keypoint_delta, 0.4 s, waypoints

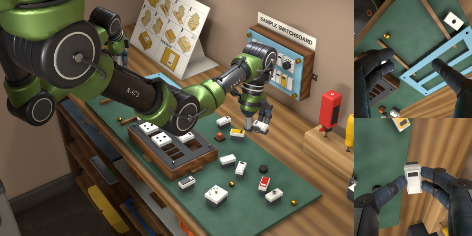R 200 886 1165, 25 94 24, 62 -35 71, 17, tips 0 -16 145, 12 18 147, -12 18 146. L -240 841 1437, 0 100 -1, 23 1 97, 56, tips 0 37 146, 12 -36 147, -12 -36 147. Base. Camera 1006, -3 59 81, 100 6 0

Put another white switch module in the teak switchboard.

R392496559477499512475518460t500516493i500485495m500487495 L500500500501500504498500495t500500500i500499500m500500500 B500500500
